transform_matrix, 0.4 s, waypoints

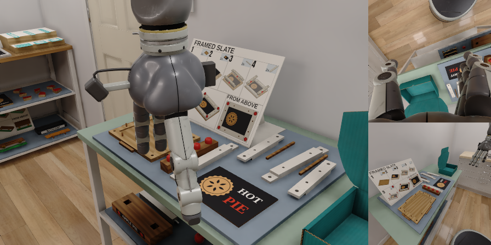R 497 -248 286, 1 0 -100, 0 100 0, 152, tips 0 -92 176, 30 90 178, 0 90 178, -30 90 178. Base. Camera 409 -665 563, 22 87 -43, 96 -27 -4
matrix: -1.000 0.000 0.006 0.497 0.000 1.000 0.000 -0.248 -0.006 0.000 -1.000 0.286; gripper: 0.152; thumb: 0.000 -0.092 0.176; index: 0.030 0.090 0.178; middle: 0.000 0.090 0.178; ring: -0.030 0.090 0.178
base: 0.000 0.000 0.000

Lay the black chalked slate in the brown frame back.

matrix: -1.000 0.000 0.001 0.500 0.000 1.000 0.001 -0.248 -0.001 0.001 -1.000 0.284
base: 0.082 0.000 0.000
